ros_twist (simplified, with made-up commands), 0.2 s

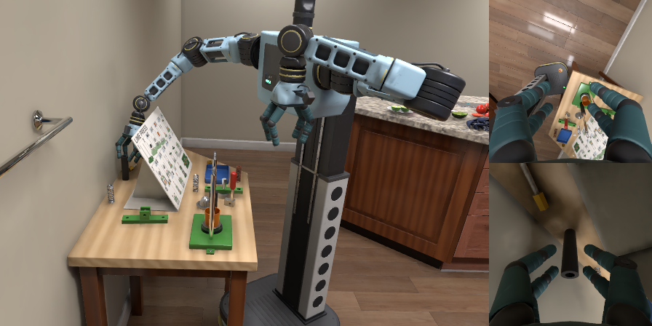R 467 -489 852, 36 19 -91, -47 88 0, 39, tips 19 -28 131, 19 27 132, -19 27 131, -19 -27 131. L 304 277 1166, -1 0 -100, 98 -18 -1, 54, tips 18 35 131, 19 -35 131, -19 -36 131, -19 35 131. Base. Camera 868 944 1455, -52 -76 -39, -84 54 6

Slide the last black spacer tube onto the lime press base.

right_twist: {linear: {x: 0.000, y: -0.002, z: -0.004}, angular: {x: 0.00, y: 0.00, z: 0.00}}
right_gripper: {position: 0.035}
right_thumb: {thumb_x: 0.000, thumb_y: 0.015, thumb_z: 0.000}
right_index: {index_x: 0.000, index_y: -0.015, index_z: 0.000}
right_middle: {middle_x: 0.000, middle_y: -0.015, middle_z: -0.001}
right_ring: {ring_x: 0.000, ring_y: 0.018, ring_z: 0.001}
left_twist: {linear: {x: 0.000, y: 0.000, z: 0.000}, angular: {x: 0.00, y: 0.00, z: 0.00}}
left_gripper: {position: 0.054}
left_thumb: {thumb_x: 0.000, thumb_y: 0.000, thumb_z: 0.000}
left_index: {index_x: 0.000, index_y: 0.000, index_z: 0.000}
left_middle: {middle_x: 0.000, middle_y: 0.000, middle_z: 0.000}
left_ring: {ring_x: 0.000, ring_y: 0.000, ring_z: 0.000}
cmd_vel: {linear: {x: 0.000, y: 0.000}, angular: {z: 0.00}}
